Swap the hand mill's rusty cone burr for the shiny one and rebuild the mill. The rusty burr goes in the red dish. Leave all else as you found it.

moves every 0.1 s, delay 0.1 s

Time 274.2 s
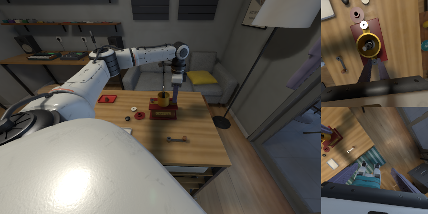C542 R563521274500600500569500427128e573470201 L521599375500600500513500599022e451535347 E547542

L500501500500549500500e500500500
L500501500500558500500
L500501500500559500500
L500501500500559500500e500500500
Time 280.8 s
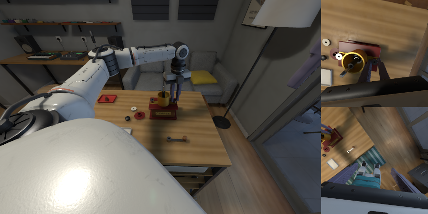C542 R563520274500600500569500427128e572470201 L521599375500600500600500507022e451534347 E547542

L500500500500559500500
L500500500500559500500e501497500
L499500500500560500500
L499500500500560500500
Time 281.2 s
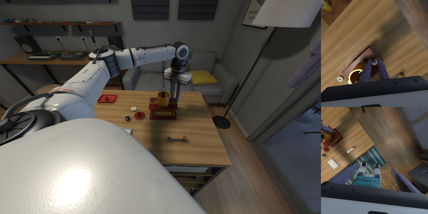C542 R563520274500600500569500428128e572470201 L521599375500600500568500427022e451534347 E547542

L499500500500559500500
L499500500500559500500
L499500500500559500500e501497500
L499500500501559500500
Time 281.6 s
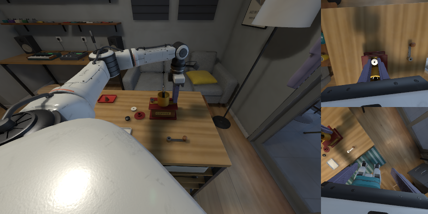C542 R563520274500600500569500427128e572470201 L521599375501600499485500401022e451535347 E547542

L499500500501559500500
L499500500500559500500
L499500501500559500500e501498500
L499500501501559500500
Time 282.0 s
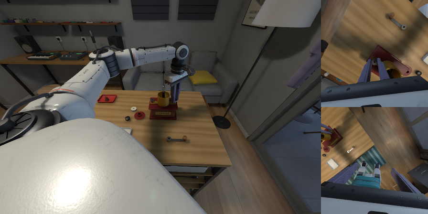C542 R563520274500600500569500427128e572470201 L521599375500600499413500450022e451535347 E547542

L499500501501559500500
L499500501500559500500
L500500501500560500500
L500500501500555500510e501499500
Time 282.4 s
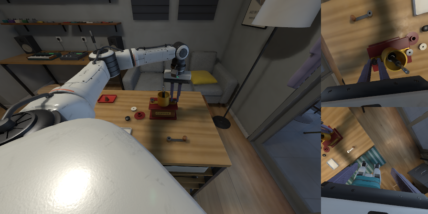C542 R563520274500600500569500427128e572470201 L521599375500600500407500536022e451536347 E547542

L500500501500534500508
L500500501500512500500
hold
hold
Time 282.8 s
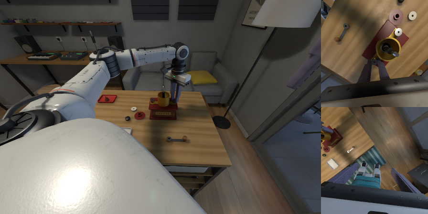C542 R563521274500600500569500427128e573470201 L521599375500600500430500571030e451536347 E547542

hold
L500500499500496500500
L500499499500476500500
L500499500500454500500
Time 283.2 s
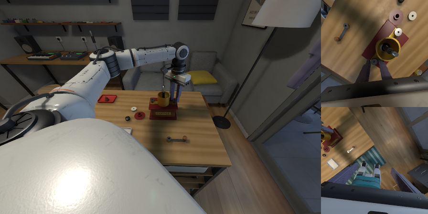C542 R563521274500600500569500427128e573470201 L521599375500600500425500566030e451536347 E547542

L500500500500443500500e501496500
L500500500500441500500
L500499500500442500500
L500500500500442500500
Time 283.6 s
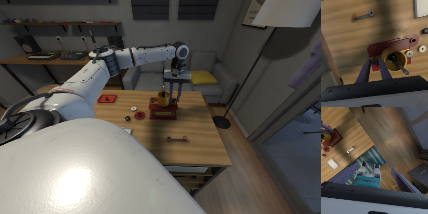C542 R563520274500600500569500427128e572470201 L521598375500600500401500488030e451535347 E547542

L500501500500441500500
L500500500500441500500e500498500
L500500500500442501500
L500500500500442500500
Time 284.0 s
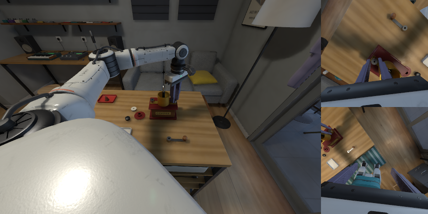C542 R563520274500600500569500428128e572470201 L521599375500600500447500415030e451535347 E547542

L500500500500441500500e500499500
L500500500500441500500
L501500500500442500500
L500500500500442500500e500500500
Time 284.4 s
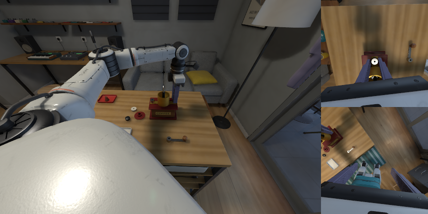C542 R563520274500600500569500427128e573470201 L521599375500600500532500405030e451535347 E547542

L500500500500442500500
L500500500500442500500e501498500
L500500500499441500500
L500499500500441500500
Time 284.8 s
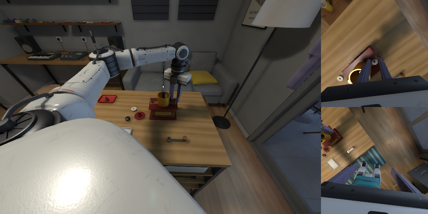C542 R563521274500600500569500427128e573470201 L521599375500600500593500464030e451535347 E547542

L500500500500442500500e500499500
L500500500500442500500
L500500500500441500500
L500501500500445500470e498498499
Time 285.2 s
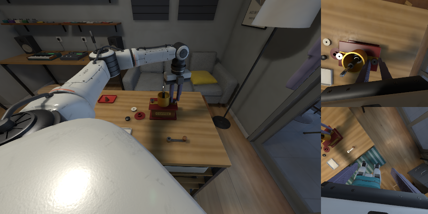C542 R563521274500600500569500427128e573470201 L521599375500600500587500550030e452535347 E547542

L500500500500466500500
hold
hold
L500500500
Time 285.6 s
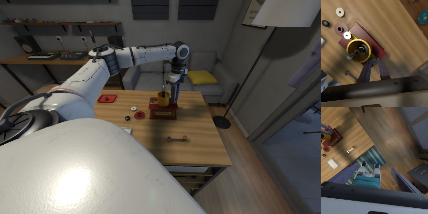C542 R563520274500600500569500428128e572470201 L521598375499600500559500580023e452534347 E547542

hold
L500500500500504500500
L500500500500524500500
L500500500500546500500
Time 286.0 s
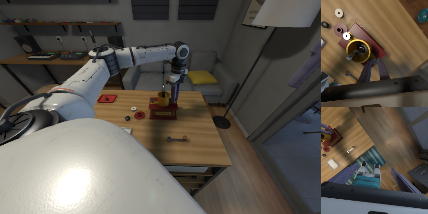C542 R563520274500600500569500427128e572470201 L521599375500600500571500570023e451534347 E547542

L500500500500556500500
L500500500500557500500e500498500
L500500500500558500500
L500500500500558500500
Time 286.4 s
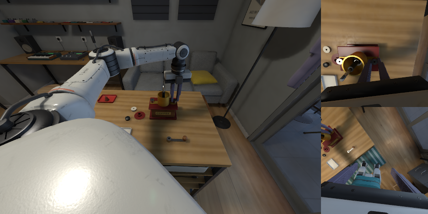C542 R563520274500600500569500427128e572470201 L521599375500600500600500492022e451534347 E547542

L500500500500558500500
L500500500500558500500e500499500
L500500500500558500500
L499500500500558500500
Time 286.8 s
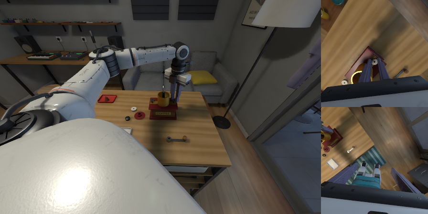C542 R563521274500600500569500427128e573470201 L521599375500600500558500418022e451535347 E547542

L499500500500558500500
L499500500500558500500e500498500
L499500500500558500500
L499500500500558500500
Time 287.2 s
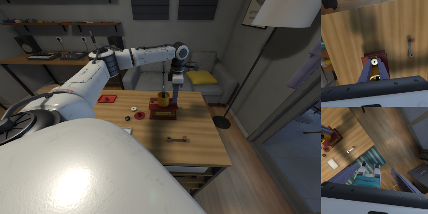C542 R563521274500600500569500427128e572470201 L521599375500600500474500403022e451535347 E547542

L499500500500558500500
L499500500500554501500e502498500
L499500500500533501500
L500500500500512500500
